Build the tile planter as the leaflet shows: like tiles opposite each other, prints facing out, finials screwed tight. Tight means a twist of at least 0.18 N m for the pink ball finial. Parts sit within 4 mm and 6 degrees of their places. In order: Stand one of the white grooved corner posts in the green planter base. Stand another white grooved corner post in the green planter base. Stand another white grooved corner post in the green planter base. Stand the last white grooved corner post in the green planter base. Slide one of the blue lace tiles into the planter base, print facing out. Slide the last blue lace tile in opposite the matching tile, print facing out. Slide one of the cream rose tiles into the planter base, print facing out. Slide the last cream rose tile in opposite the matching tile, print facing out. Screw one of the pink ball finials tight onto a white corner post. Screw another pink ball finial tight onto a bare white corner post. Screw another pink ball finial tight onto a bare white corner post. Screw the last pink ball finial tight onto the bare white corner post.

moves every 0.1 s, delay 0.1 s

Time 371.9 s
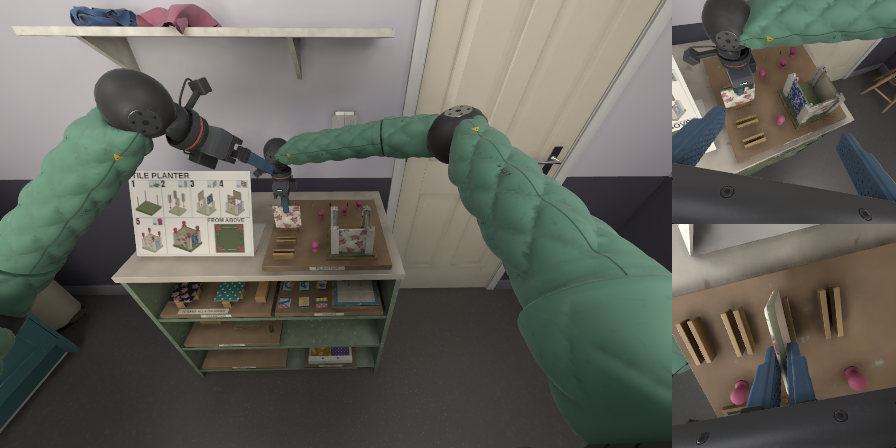C538 R459619432500600500499500600008e570536376 L457555377542566562584498446110e347597302

R515457498500522500500e506479496
R520467499500530500500
R522479499500532500500
R523487499500533500500
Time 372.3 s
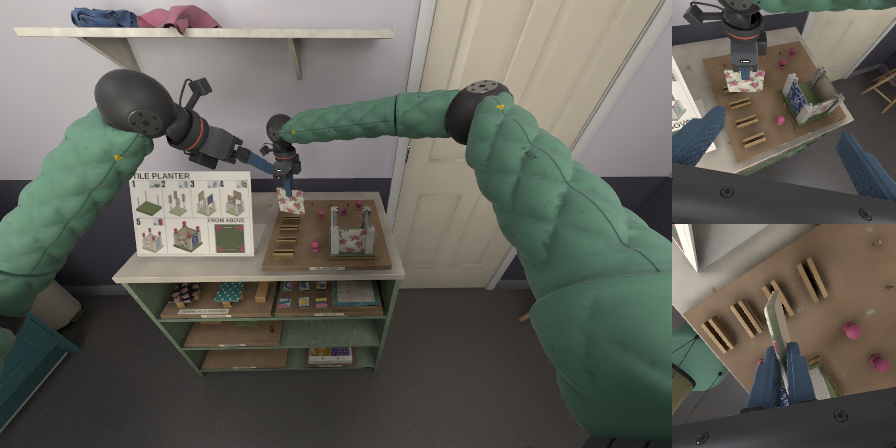C538 R466605432500600500538500592008e577526374 L457555377541566562584498446110e347597303

R523490499500534500500
R523490499500534500500
R523489498500533500500e509493497
R522490497500533500500e509492496
